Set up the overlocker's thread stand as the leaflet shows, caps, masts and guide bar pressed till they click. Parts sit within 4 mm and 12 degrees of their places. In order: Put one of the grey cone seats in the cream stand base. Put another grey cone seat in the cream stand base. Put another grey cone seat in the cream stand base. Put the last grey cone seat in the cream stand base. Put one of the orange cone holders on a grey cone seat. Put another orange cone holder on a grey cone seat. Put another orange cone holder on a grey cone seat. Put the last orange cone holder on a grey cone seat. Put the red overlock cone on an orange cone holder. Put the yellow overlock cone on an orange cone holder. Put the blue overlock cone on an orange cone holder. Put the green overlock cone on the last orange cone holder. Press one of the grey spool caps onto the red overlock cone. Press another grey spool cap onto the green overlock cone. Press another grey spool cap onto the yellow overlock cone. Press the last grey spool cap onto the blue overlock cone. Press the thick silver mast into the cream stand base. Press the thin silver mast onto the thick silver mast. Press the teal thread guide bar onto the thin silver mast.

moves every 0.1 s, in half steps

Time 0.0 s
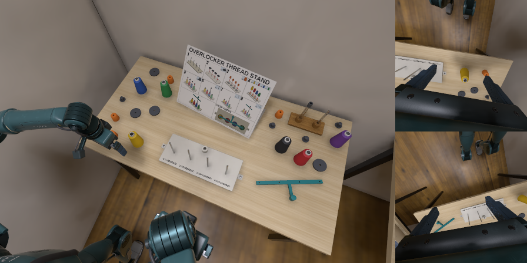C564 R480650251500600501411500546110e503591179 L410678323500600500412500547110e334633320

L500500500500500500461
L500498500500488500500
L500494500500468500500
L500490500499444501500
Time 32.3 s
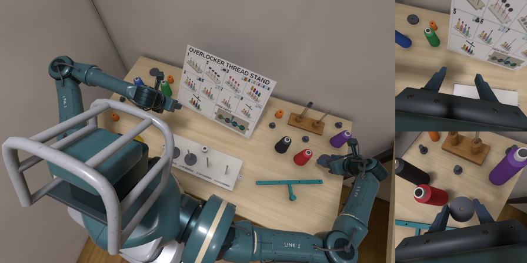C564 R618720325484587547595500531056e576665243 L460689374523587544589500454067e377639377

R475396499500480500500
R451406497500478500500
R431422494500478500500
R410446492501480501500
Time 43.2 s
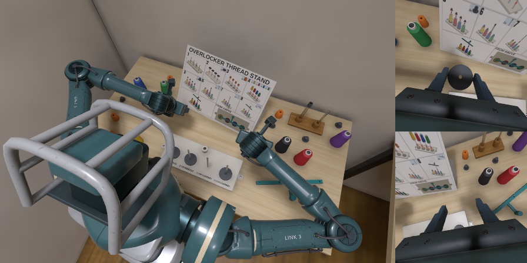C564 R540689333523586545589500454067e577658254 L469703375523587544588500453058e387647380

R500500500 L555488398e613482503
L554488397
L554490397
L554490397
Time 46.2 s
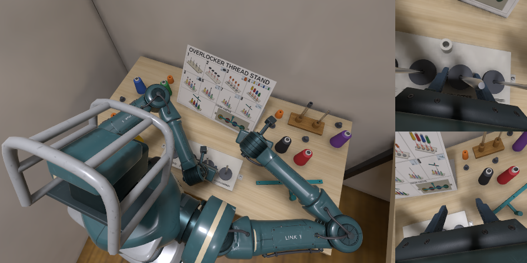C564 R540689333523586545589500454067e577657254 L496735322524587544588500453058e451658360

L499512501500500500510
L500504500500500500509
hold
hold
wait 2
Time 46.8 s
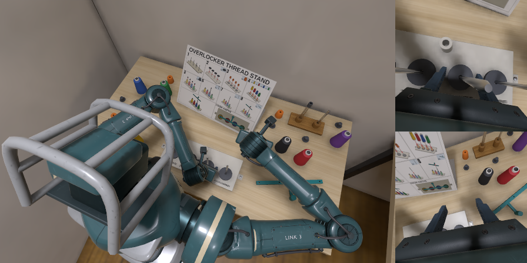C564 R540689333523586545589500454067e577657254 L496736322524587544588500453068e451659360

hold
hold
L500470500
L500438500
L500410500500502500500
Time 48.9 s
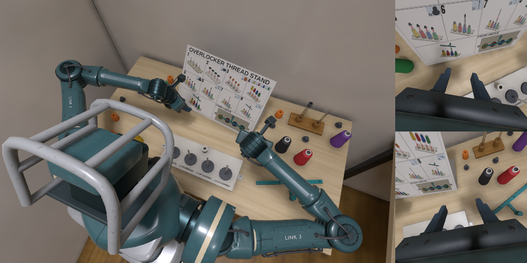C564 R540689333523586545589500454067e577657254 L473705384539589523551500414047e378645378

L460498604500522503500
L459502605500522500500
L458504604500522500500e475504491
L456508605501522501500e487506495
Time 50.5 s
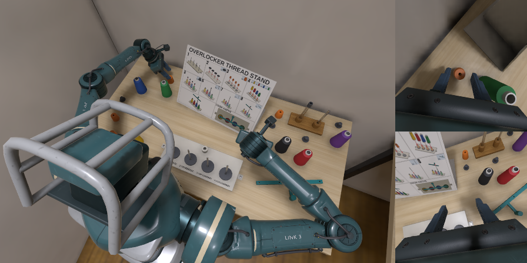C564 R540689333523586545589500454067e577658254 L448726446542591502504500400047e388663380

L500502500
hold
hold
hold
L499522499
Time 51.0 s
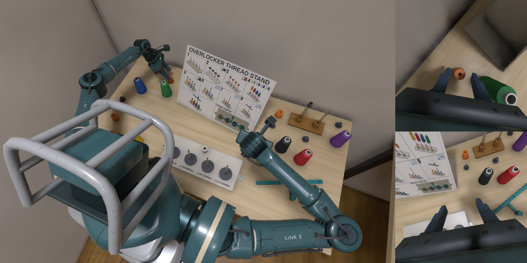C564 R540689333523586545589500454067e577658254 L448726446542591502504500400047e388663380

L497544500
L499548499
L500534500500500500460
L500520500500500500460
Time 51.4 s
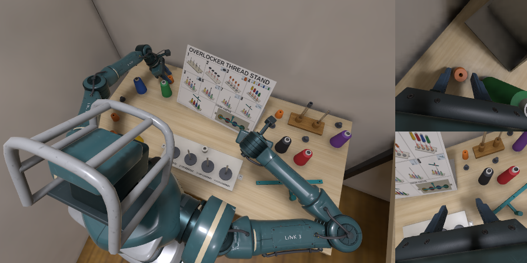C564 R540689333523586545589500454067e577658254 L447734445542591502504500400044e390667380

L499508501500500500460
L500502500500500500465
hold
hold
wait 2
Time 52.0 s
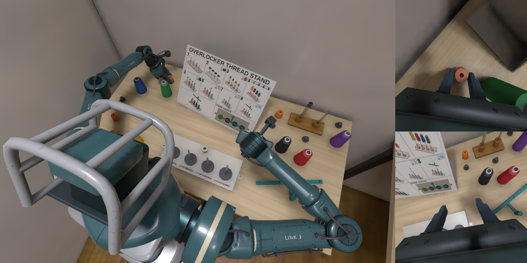C564 R540689333523586545589500454067e577658254 L447735445542591502504500400033e390667380

L500474500500498500500
L500446497500494500500
L503414492500490500500
L509402478500486500500
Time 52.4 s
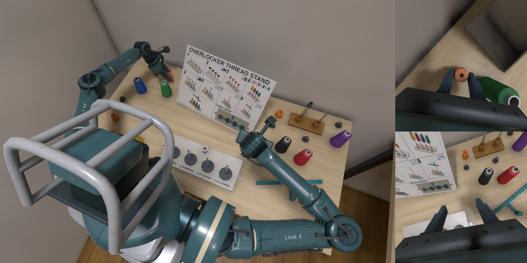C564 R540689333523586545589500454067e577658254 L447726445542591504508500400033e385662380

L518402461500484500500e446438493
L524414441499482499500
L532436423497482500500
L536456410497482500500
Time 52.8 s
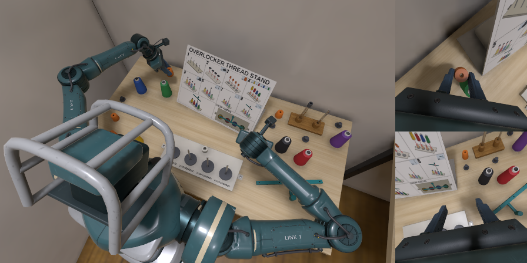C564 R540689333523586545589500454067e577658254 L452708433541591509521500402033e374651377

L539470402500482500500
L540478399500482500500
L541482398499484499500
L541484398499484499500
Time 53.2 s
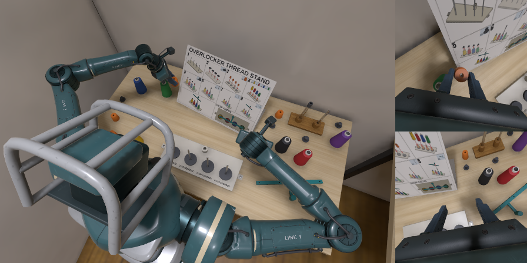C564 R540689333523586545589500454067e577658254 L460703413540591514533501406033e369646375

L541484398497482500500
L540482399499482501500
L541482398500482500500
L540482399500482500500e539470510
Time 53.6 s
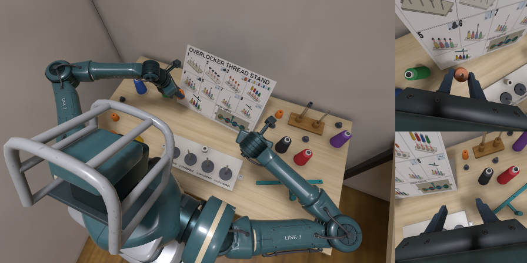C564 R540689333523586545589500454067e577658254 L468699392537591519544501410033e373642376

L541482401499482499500e553466510
L540482399497482500500
L541484398499482499500
L541482398500482500500
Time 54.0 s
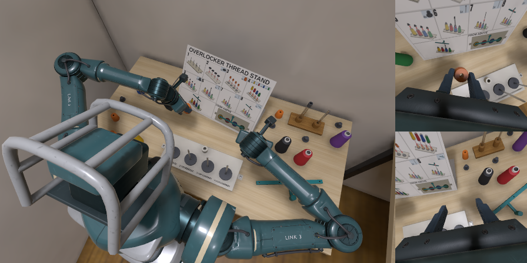C564 R540689333523586545589500454067e577657254 L476695371535591524555500417033e385636378

L540484399500482500500
L540482399500482500500
L540482399499482499500e607462482
L541482398499482499500e613460471
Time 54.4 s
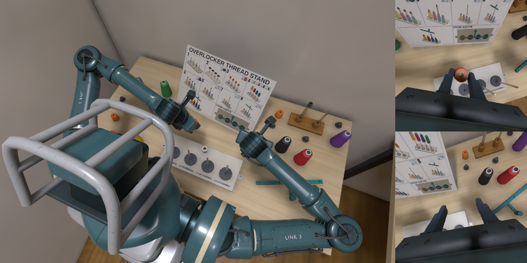C564 R540689333523586545589500454067e577657254 L485692350532590528566500425033e406629377

L540486396499482501500e616466462
L540490399499482501500e614474455
L538504403499484499500e609486449
L532518415499484499500e596494447
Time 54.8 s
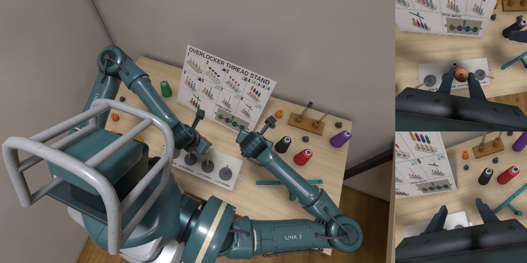C564 R540689333523586545589500454067e577657254 L493690329528591531575500434033e430623368

L521532441500488500500e572506460
L511538471500492500500
L505532490
L501518499
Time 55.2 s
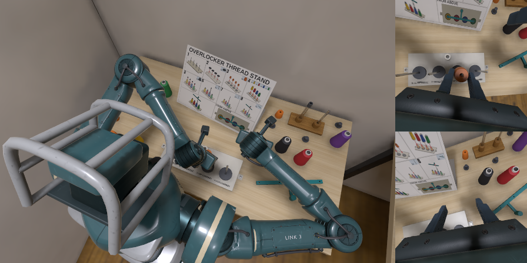C564 R540689333523586545589500454067e577658254 L496697320526591533579500439033e441625362

L500506500
hold
hold
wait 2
L499504501497500500500
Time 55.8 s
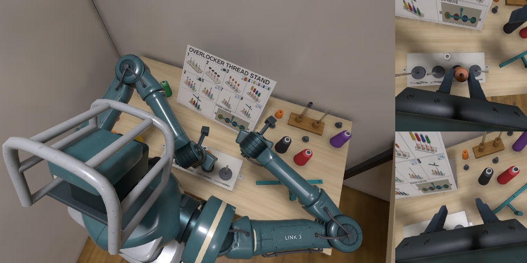C564 R540689333523586545589500454067e577657254 L496698320526591533579500438033e441625362

L498508504496500501500
L498516504
L499524501
L499538499
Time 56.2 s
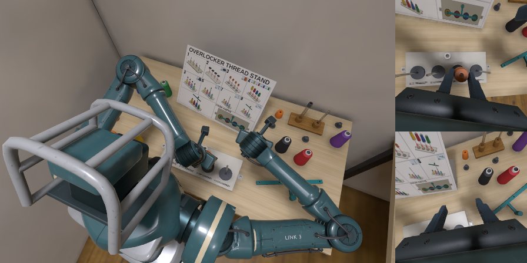C564 R540689333523586545589500454067e577657254 L495700321525592531579499439033e441627363

L500552500
L500572500
L500586500
L500590500
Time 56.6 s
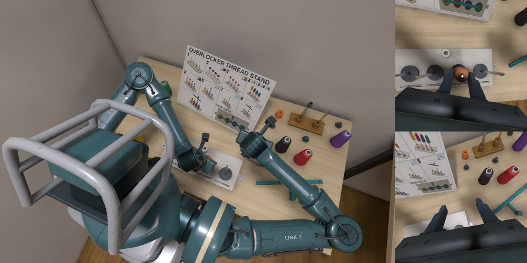C564 R540689333523586545589500454067e577657254 L495715321525592531579499439033e445635363

L500584500e521544496
L500564500e516534496
L499542501e510524496
L499524501e504514499
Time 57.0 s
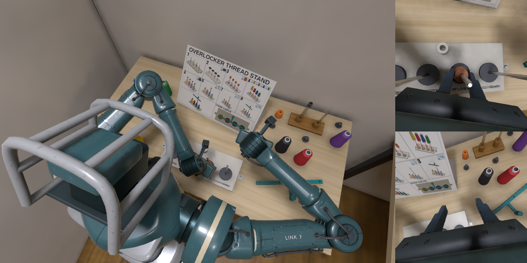C564 R540689333523586545589500454067e577657254 L495729321526592531579499438033e448643362

L500512500500498500510
hold
L500500500
hold
hold
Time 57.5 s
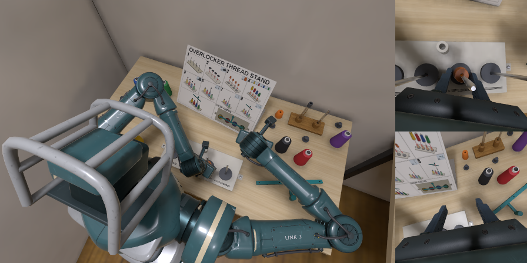C564 R540689333523586545589500454067e577657254 L495730321525592531579499439043e449644362

hold
R518498513500498500480 L500474500
R538500525 L504448504
R558516538500496500500 L522434523
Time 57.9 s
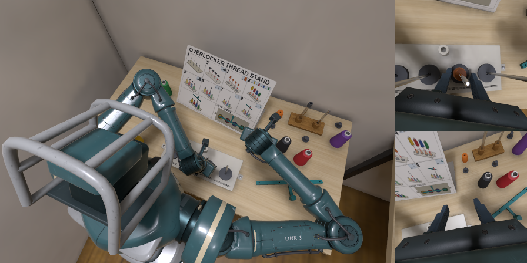C564 R545689336522586545589500455054e577658253 L496723322525592531579499439043e447641362

R571532549500494500500 L536436546
R579542555500494500500 L519436564499496501500
R579546557499494499500 L490434573500494500500e434452529
R572546561500494500500 L464432575500494500500
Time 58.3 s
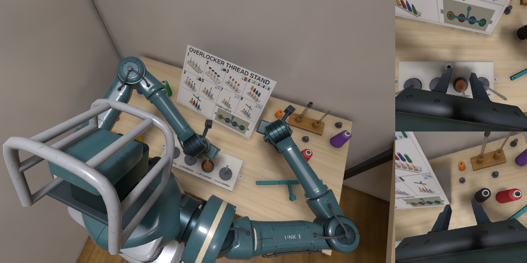C564 R561698348520587545591500459047e577661253 L498710335524592532581499441043e438633367

R568544566501494499500 L453436572500492500500
R563544572501494499500e495514544 L446440571500492500500
R554546578501494499500e491512558 L442444569501492501500
R547544585501494499500 L437446570501492501500
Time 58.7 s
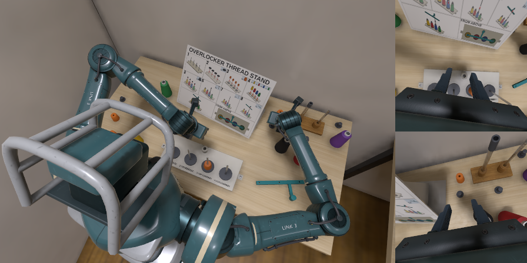C564 R573707363518587546593500463047e576664262 L486697350522592533584499446043e418625373

R541544587500494500500 L433454572500492503500
R536542590500494500500 L427462572499492501500
R531544591501494499500 L423470570500492500500
R524542587501494499500 L423482564501494501500
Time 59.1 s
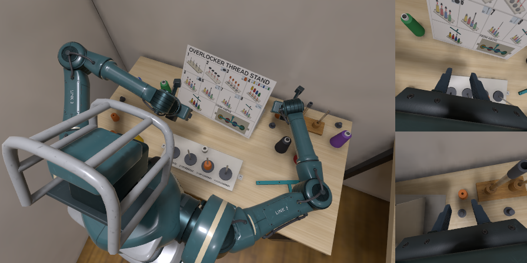C564 R580715379516587546594500467047e571668278 L473690363521592534586499450043e395624375

R523542580501494499500 L428490560501494501500e404510492
R517540558 L441498548501494501500e422510491
R509536533501498499500 L458502531e448510491
R502526514 L480502516
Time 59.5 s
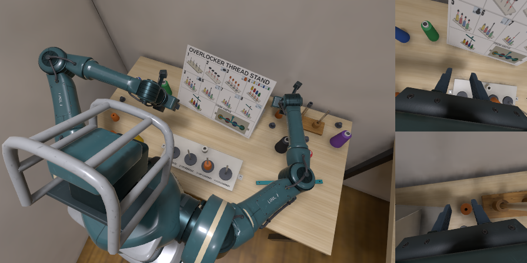C564 R584724391515587547595500470047e564671291 L460689373519592535588500453043e378626374

R500514506 L494500505500498500500
R500506503
hold
hold
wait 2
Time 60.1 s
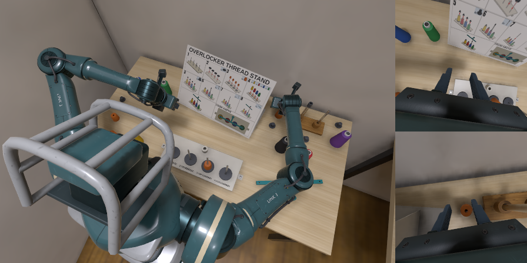C564 R584725392515587547595500470047e563672292 L460689374519592535589500453043e377627373

R500508486
R504520475
R503532477 L500500500
R502536490
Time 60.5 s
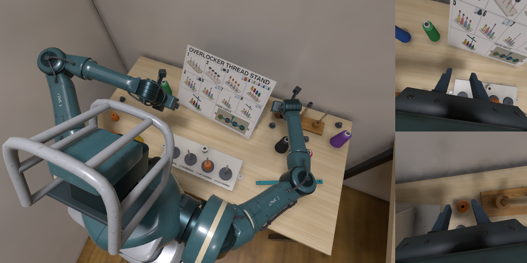C564 R584729388515587547595500469047e565674288 L460689373519592535589500453043e377627373

R499532499
R499524499500500500460
R500514500500498500460
R500506500500500500460
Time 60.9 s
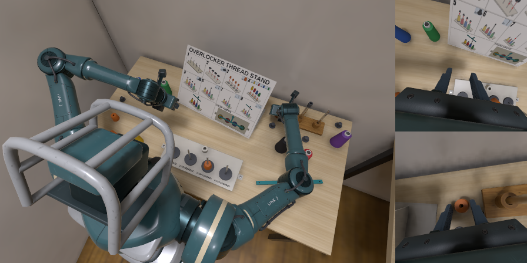C564 R584734388515587547595500470037e564676288 L460689374519592535589500453043e377627373

R500502500500500500463
hold
hold
hold
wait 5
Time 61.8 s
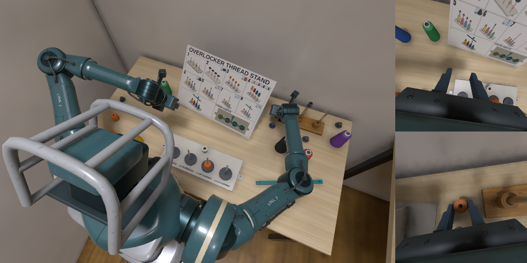C564 R584734388515587548595500470033e564676288 L460689374519592535589500453043e377627373

R496480493
R491456484500502500500
R476440463500504500500
R459444439500506500500
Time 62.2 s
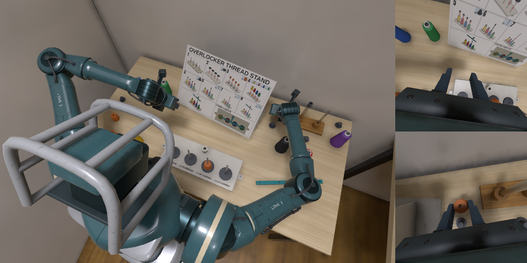C564 R581726383516587547595500468033e567673283 L460689374519592535589500453043e377627373

R448450425500506500500
R446452422499506501500
R441452423499506501500
R438452426499506501500e519474444
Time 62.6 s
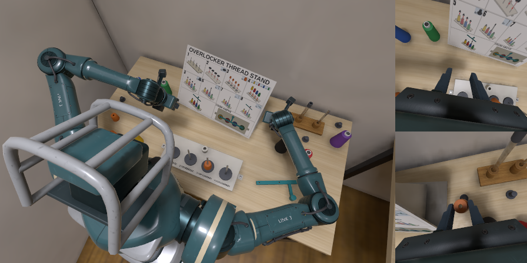C564 R569715366519586547593499464033e574670269 L460689374519592535589500453043e377627373

R432450434499506501500
R428450441499506501500
R421450448499506501500
R416450455500506500500
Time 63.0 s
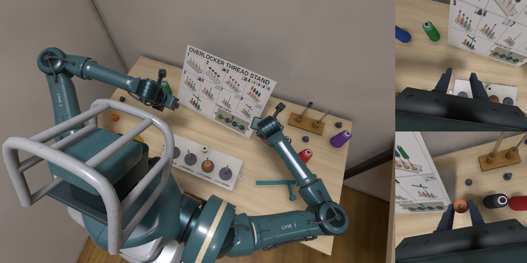C564 R554705354521587546592500460033e576665262 L460689374519592535589500453043e377627373

R413450464500506500500
R412452471499506501500
R412454474499506501500
R417462477500506500500
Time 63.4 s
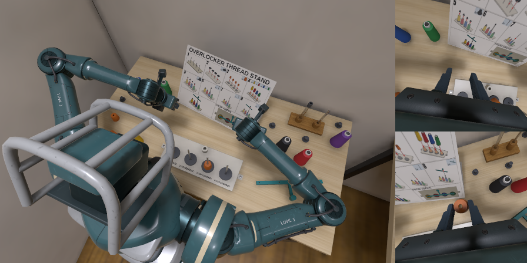C564 R536695348522587545590500456033e575663268 L460689374519592535589500453043e377627373

R435478481500504500500
R455496487500504500500e492490532
R478502494e497496514
R492502497e498502504
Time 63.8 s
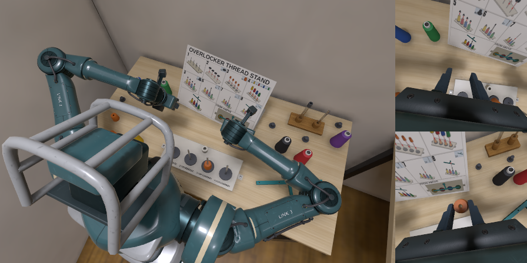C564 R528694345524586545589500453033e573662275 L460689374519592535589500454043e377627373

hold
R500502500
B499500500
B491499500
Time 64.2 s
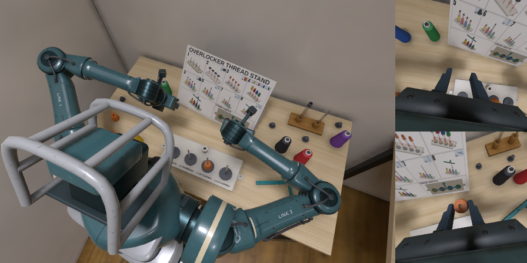C564 R528694345524586544589500454033e573662275 L460689374519592535589500453043e377626373

B476498500
B460498500
B449497500
B444496500
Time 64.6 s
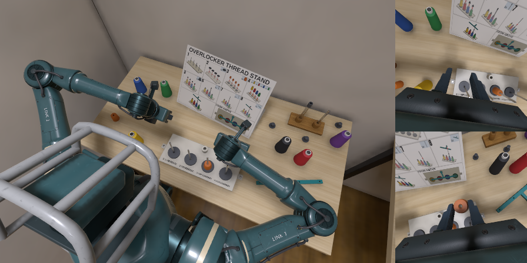C564 R521694330524586544589500454033e567662262 L453689358519592535589500453043e372626361

B446496500
B453497500
B466498500
B483499500
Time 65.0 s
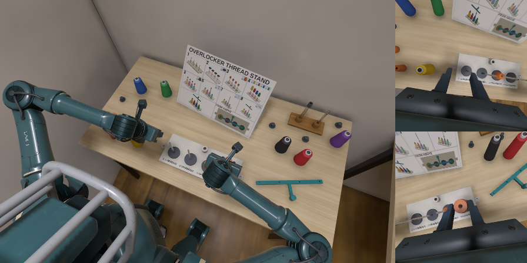C564 R514694313524586545589500454033e559662244 L445689341519591536589500453043e364626342

R503502503499500501500
hold
hold
hold
